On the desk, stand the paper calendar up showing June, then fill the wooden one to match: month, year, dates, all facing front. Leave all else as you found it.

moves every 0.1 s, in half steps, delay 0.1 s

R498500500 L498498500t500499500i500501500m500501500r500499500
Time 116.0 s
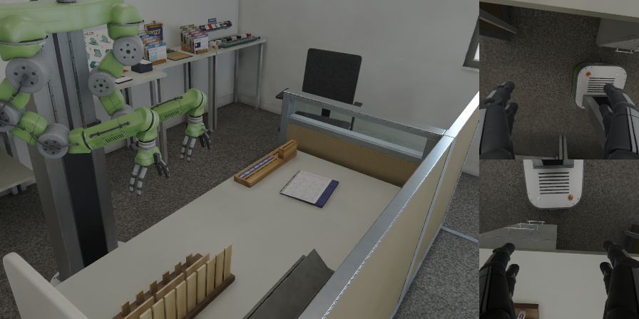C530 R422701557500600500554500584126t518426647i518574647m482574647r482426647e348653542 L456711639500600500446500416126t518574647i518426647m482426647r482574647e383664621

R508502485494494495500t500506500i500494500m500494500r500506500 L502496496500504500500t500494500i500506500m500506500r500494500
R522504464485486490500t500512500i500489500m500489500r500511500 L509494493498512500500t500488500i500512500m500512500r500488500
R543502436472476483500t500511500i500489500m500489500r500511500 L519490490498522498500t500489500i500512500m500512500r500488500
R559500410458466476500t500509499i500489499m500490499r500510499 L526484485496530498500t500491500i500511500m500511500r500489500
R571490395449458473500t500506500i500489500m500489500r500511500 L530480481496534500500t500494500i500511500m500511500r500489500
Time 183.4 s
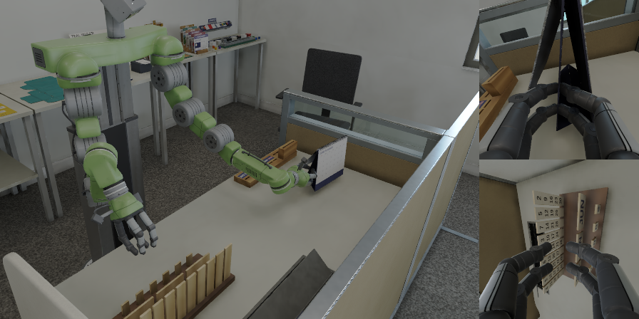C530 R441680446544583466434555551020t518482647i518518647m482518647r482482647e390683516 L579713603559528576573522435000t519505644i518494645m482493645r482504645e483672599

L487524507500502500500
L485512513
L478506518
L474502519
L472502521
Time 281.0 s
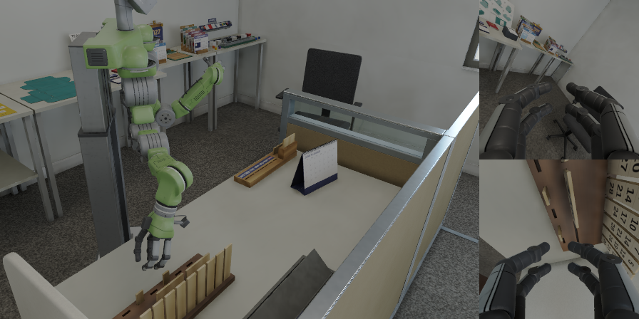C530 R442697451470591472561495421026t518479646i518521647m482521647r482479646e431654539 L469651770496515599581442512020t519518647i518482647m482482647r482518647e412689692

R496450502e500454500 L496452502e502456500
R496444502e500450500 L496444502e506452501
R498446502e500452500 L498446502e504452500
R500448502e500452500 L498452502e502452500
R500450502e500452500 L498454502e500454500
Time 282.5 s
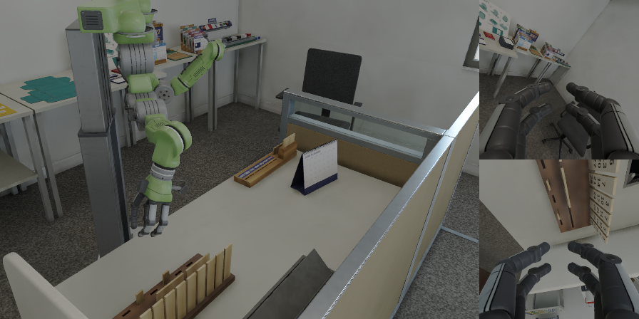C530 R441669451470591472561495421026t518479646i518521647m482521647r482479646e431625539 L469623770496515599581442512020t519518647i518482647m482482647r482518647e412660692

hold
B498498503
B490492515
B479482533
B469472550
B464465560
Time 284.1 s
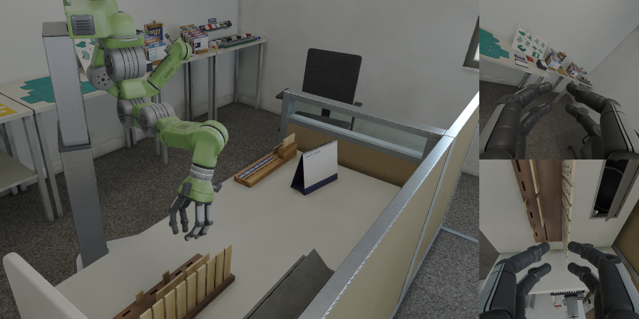C530 R470668448478591465579495439026t518479646i518521647m482521647r482479646e437625529 L416624764471515595575442532020t519518647i518482647m482482647r482518647e380660673

hold
hold
hold
hold
R508526497
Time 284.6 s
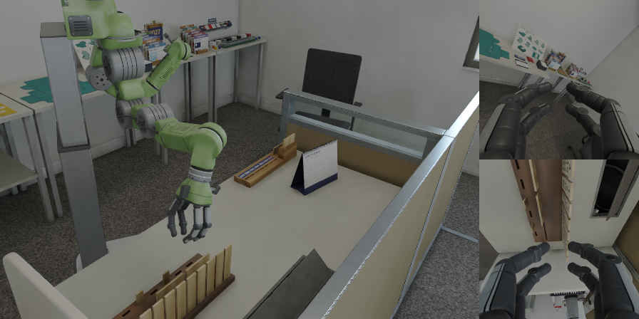C530 R469669446478591465579495439026t518479646i518521647m482521647r482479646e437625529 L416623763472515595575442532020t519518647i518482647m482482647r482518647e380660673

R517556490
R523574488
R521574490
R515566493
R508552497498498498500
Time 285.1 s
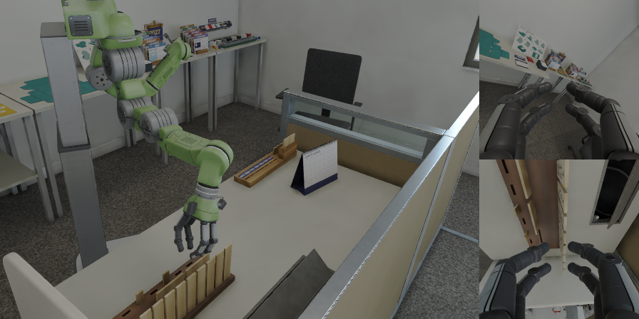C530 R474682444478591466579496438026t518479646i518521647m482521647r482479646e440629527 L416623762472515595575442532020t519518647i518482647m482482647r482518647e380660673

R504534498
R500518500
R500506500
hold
hold
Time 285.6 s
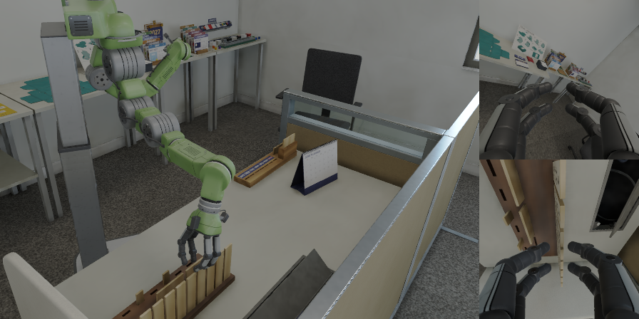C530 R476691443479591465579495439026t518479646i518521647m482521647r482479646e441632526 L416623763472515595575442532020t519518647i518482647m482482647r482518647e380660673

hold
R498504502t500502500i500497500m500497500r500502500
R498512500t500505500i500495500m500495500r500504500
R498518500i500495500r500504500
R498516500t500505500i500495500m500495500r500504500
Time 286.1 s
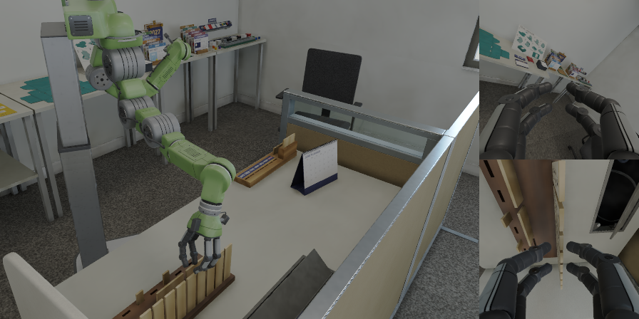C530 R476693443479591465579495439019t518482646i518518647m482518647r482482646e441632526 L416623763472515595575442532020t519518647i518482647m482482647r482518647e380660673

R498510502t500505500i500495500m500495500r500504500
R498502502t500505500i500495500m500495500r500504500
Rt500505500i500495500m500495500r500504500
Rt500505500i500495500m500495500r500504500
Rt500505500i500495500m500495500r500504500
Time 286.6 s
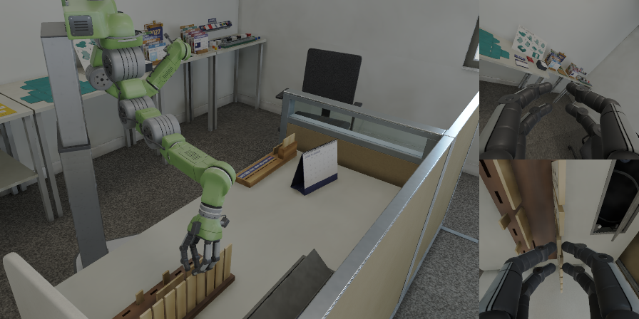C530 R476695443479591465579495439005t518490646i518511647m482511647r482487646e441633526 L416623763472515595575442532020t519518647i518482647m482482647r482518647e380660673

Rt500499500i500499500m500495500r500504500
Rt500499500m500495500r500505500
Rr500505500
Rr500505500
Rt500507497i500489495m500491495r500508496
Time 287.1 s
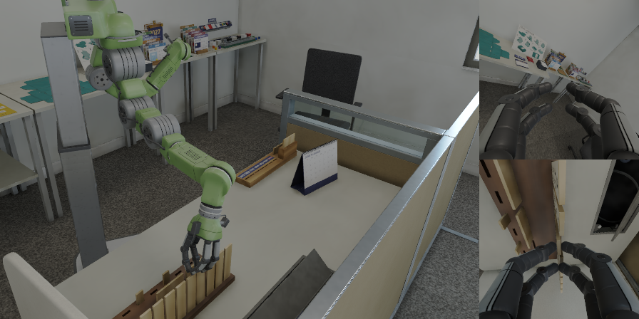C530 R476695443479591465579495439005t518490647i518510647m482506647r482492647e441633526 L416623763472515595575442532020t519518647i518482647m482482647r482518647e380660673

Rt500514493i500480490m500481489r500517490
Rt500519490i500473485m500474484r500524485
Ri500475486
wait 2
R498492502
R498484502
R498474500
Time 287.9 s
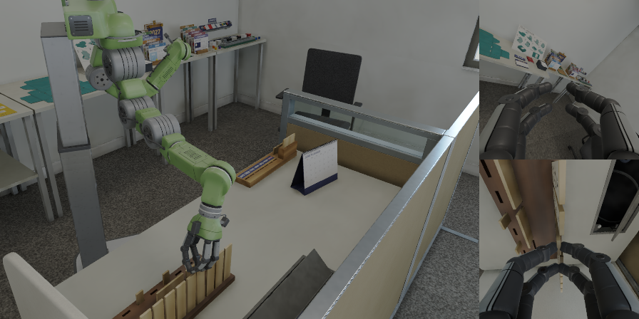C530 R476694443479591465579495439000t518492646i518508646m482504646r482494646e441633526 L416623763472515595575442532020t519518647i518482647m482482647r482518647e380660673

R496466502
R489448509
R480432518
R479422532
R481424546
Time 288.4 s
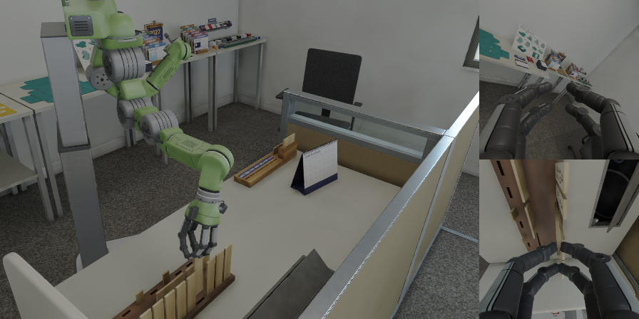C530 R474682445479591465579494439000t518492646i518508646m482504646r482494646e439630528 L416623762472515595575442532020t519518647i518482647m482482647r482518647e380660673

R493442570
R505462589
R517484604
R525500609e492518559 Le500498500
R527508611e494532556 Le500496500
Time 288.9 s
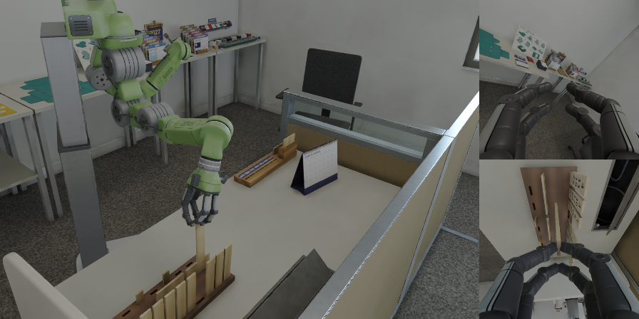C530 R475672466480591464579494440000t518492646i518508646m482504646r482494646e434629541 L416623763471515595575442532020t519518647i518482647m482482647r482518647e380660673

R525510611502502502500e495532552 Le498496500
R527510613e495528550 Le498496500
R527510613504500502500
R527510613
R527510611
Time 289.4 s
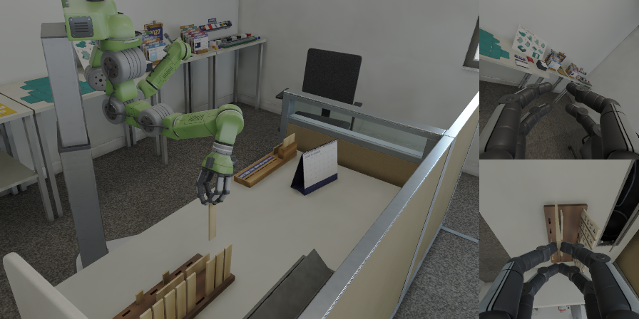C530 R482674495478591465579495439000t518492646i518508646m482504646r482494646e432636555 L416623763471515595575442532020t519518647i518482647m482482647r482518647e380659673

R527510611
R527510611
R527510611
R529512612
R529512612
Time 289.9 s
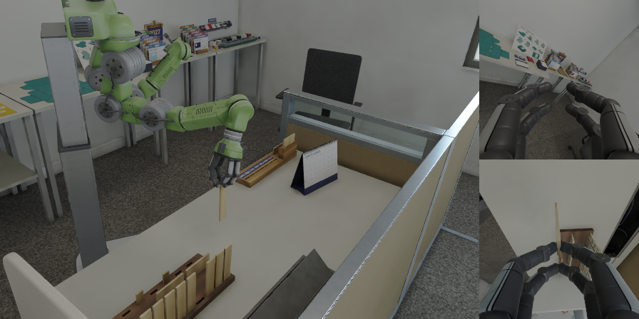C530 R489676523478591465579495439000t518492646i518508646m482504646r482494646e430635565 L416623763472515595575442532020t519518647i518482647m482482647r482518647e380659673

R527510611
R527510611e519498528 Le500498500
R527510611e523490529
R529510612502500500500e527478531 Le502504502
R527510611e531478533
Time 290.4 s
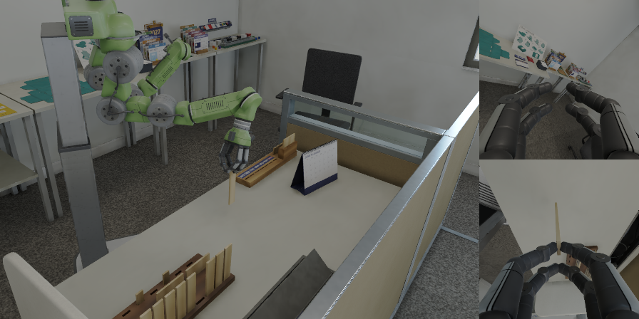C530 R497679552478591465579496439000t518492646i518508646m482504646r482494646e434635573 L416623763472515595575442532020t519518647i518482647m482482647r482518647e379659672

R527510611
R527508609504500500500
R527510609
R527508609
R527508609e545486549
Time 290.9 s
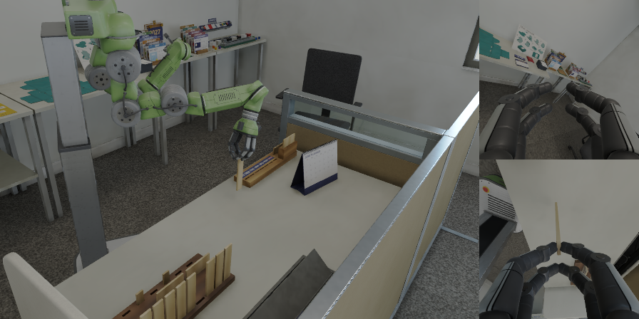C530 R504682581477591466580497439000t518492646i518508646m482504646r482494646e443628582 L416623763472515595575442532020t519518647i518482647m482482647r482518647e380659673

R527508607
R526510603
R524510595
R517516572502500500500
R511518549
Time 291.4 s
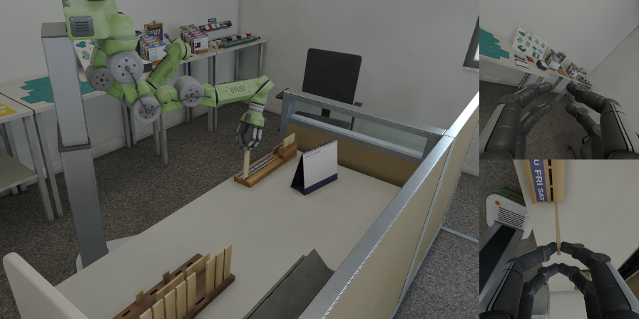C530 R511685608477591466579497439000t518492646i518508646m482504646r482494646e454624596 L416623763472515595575442532020t519518647i518482647m482482647r482518647e380660673

R505516527
R503508512
R500504504
hold
R500498500
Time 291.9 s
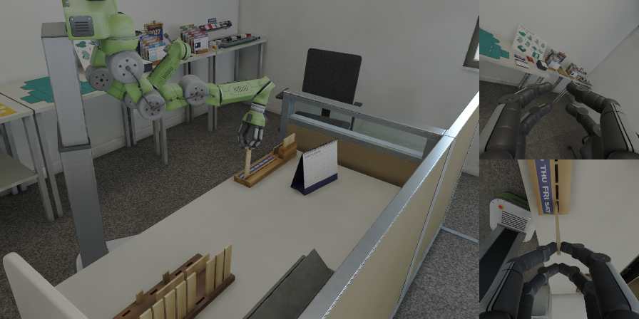C530 R512688613476591466579498439000t518492646i518508646m482504646r482494646e458624600 L416623763472515595575442532020t519518647i518482647m482482647r482518647e380660673

hold
hold
Re498520498
Re498520498
hold
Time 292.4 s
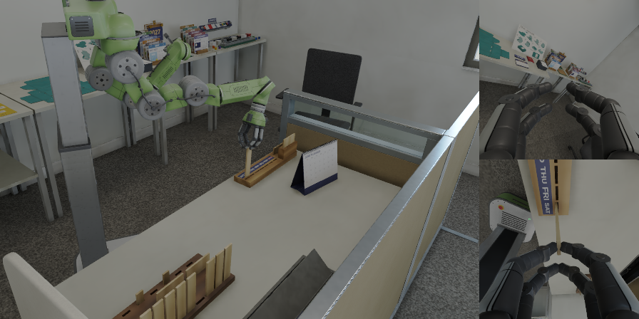C530 R513688613477591466579498439000t518492646i518508646m482504646r482494646e458625600 L416623763472515595575442532020t519518647i518482647m482482647r482518647e380660673

hold
R498500496
R501502494
R501504492498502502500
R501504494
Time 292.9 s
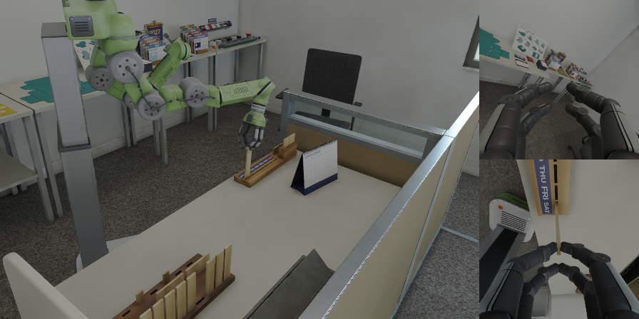C530 R513688613477591466579498439000t518492646i518508646m482504646r482494646e458626600 L416623763472515595575442532020t519518647i518482647m482482647r482518647e380660673

R500506498500500500500
R498506500
R496506498
R496508498
R498510498
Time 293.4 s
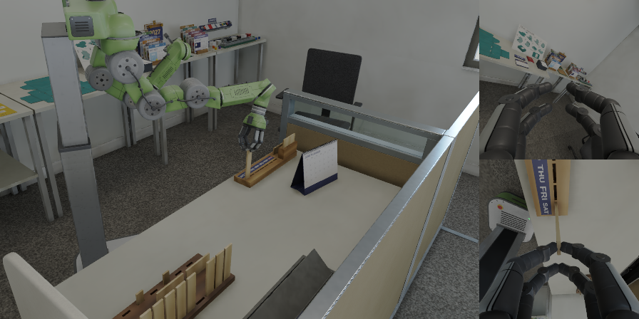C530 R513690612476591466579498439000t518492646i518508646m482504646r482494646e458627600 L416623763472515595575442532020t519518647i518482647m482482647r482518647e380660673

R498510498
R498508500
R498508500
R498508498
R498508498
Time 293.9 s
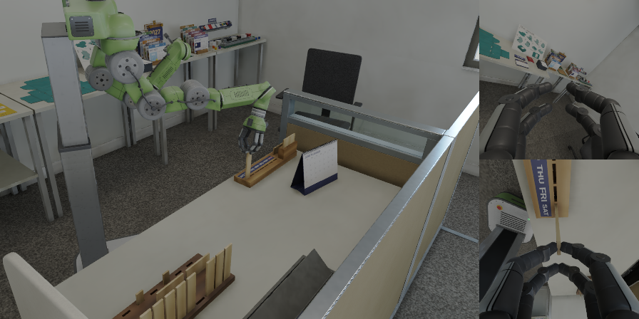C530 R513693612476591466579498439000t518492646i518508646m482504646r482494646e459629600 L416623763472515595575442532020t519518647i518482647m482482647r482518647e380660673

R498506498
R498502500
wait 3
Rt500509496i500487495m500487494r500512494
Rt501500500i500499500m500499500r500501500
Rt500499500i500501500m500501500r500499500
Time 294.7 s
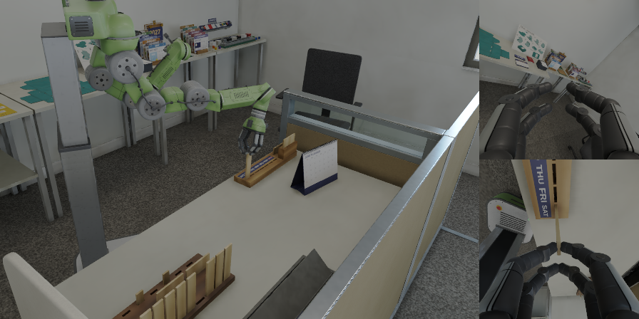C530 R513694612476591466579498439000t518492646i518508646m482504646r482494646e459630600 L416623763472515595575442532020t519518647i518482647m482482647r482518647e380660673

Rt500499500i500501500m500501500r500499500
Rt500498499i500502499m500502499r500499499
Rt500498499i500502499m500502499r500498499
Rt500491500i500509500m500511500r500491500
Rt500490501i500510501m500513501r500488501
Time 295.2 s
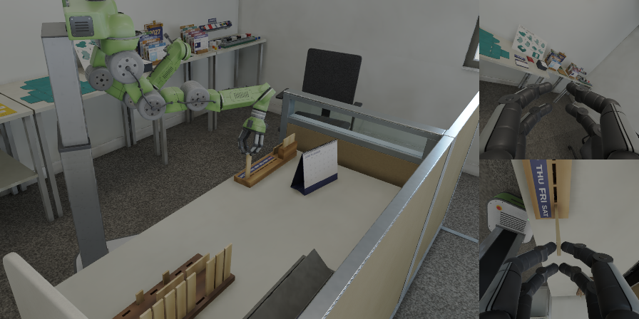C530 R513694612476591466579498439006t519489646i518511646m482507646r482491646e459630600 L416623763472515595575442532020t519518647i518482647m482482647r482518647e380660673

Rm500512501
Ri500504500
hold
hold
R498498498
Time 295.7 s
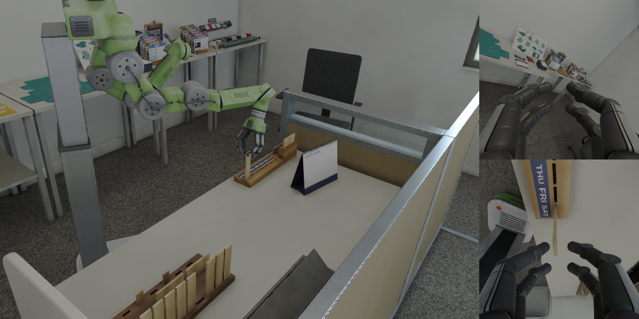C530 R513694612476591466579498439025t519479647i518520647m482521647r482480647e459630600 L416623763472515595575442532020t519518647i518482647m482482647r482518647e380660673

R498496498
R498490498
R498482498
R498472498e502486500
R496464498e502484500
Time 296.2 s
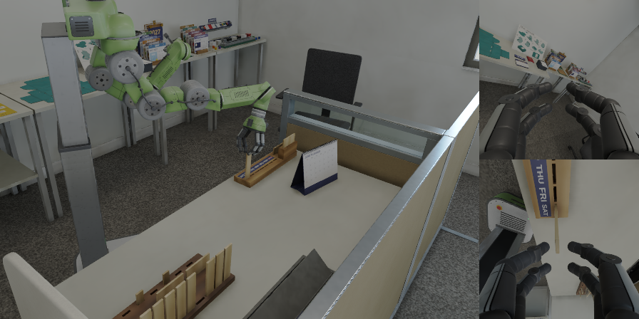C530 R513693612476591466579498439026t519479647i518521646m482521647r482479647e459629600 L416623763472515595575442532020t519518647i518482647m482482647r482518647e380660673

R494462477
R489472435
R484484400498500498500
R484492386
R482498384496500498500
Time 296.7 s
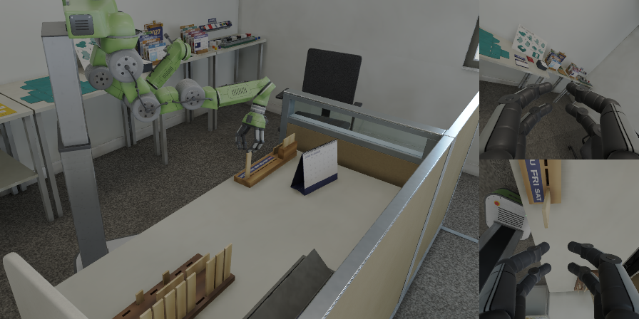C530 R512685601477591466579497439026t519479647i518521646m482521647r482479647e454627593 L416623763472515595575442532020t519518647i518482647m482482647r482518647e379659672

R482500384
R484502386e471518453
R484502386496500498500e472516455 Le504504502
R484500386e472514459
R482500386496500498500e476514461
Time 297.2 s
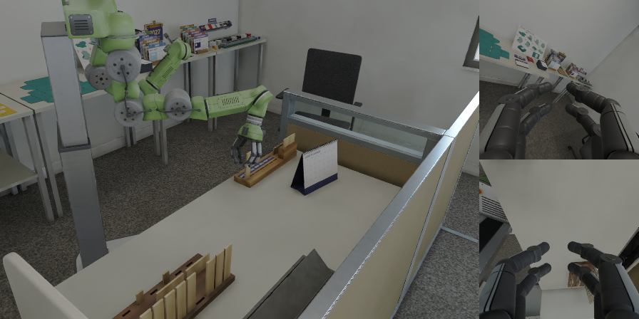C530 R508686571479591465579495439026t519479647i518521646m482521647r482479647e445632580 L416623763472515595575442532020t519518647i518482647m482482647r482518647e379659673

R482498386e480520464 Le502498502
R480502385496500498500
R477502387
R475500387496500498500
R473500389496500498500
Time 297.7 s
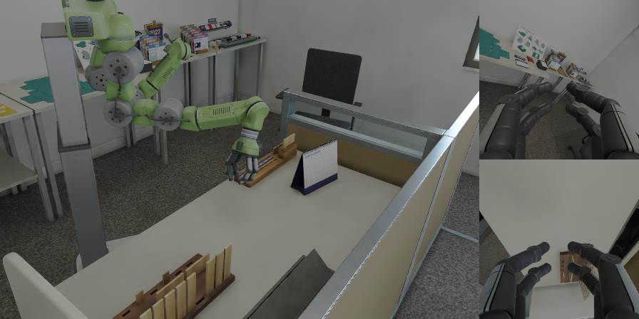C530 R504686541481591463579492439026t519479647i518521646m482521647r482479647e439638570 L416623763472515595575442532020t519518647i518482647m482482647r482518647e380660673

R471500388496500496500
R467500390
R465500390
R465500392496500498500
R463500392
